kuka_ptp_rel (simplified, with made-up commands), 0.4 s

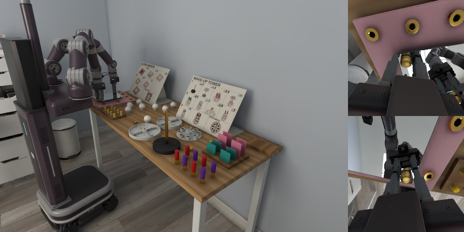R joints -47 27 32 93 -1 28 33, 322 92 61, 1 -1 -100, 26 -97 1, 33. L joints -1 37 28 77 0 38 -32, 509 181 60, 0 0 -100, -54 -84 0, 33. Torso joints 630. Base. Camera -464 -1368 600, 68 62 -40, 67 -74 1

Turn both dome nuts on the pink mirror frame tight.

R: PTP_REL {A1 0.26, A2 0.21, A3 -0.11, A4 -0.16, A5 0.78, A6 0.17, A7 -52.49}
L: PTP_REL {A1 0.04, A2 -0.23, A3 0.11, A4 0.34, A5 0.07, A6 -0.55, A7 51.47}
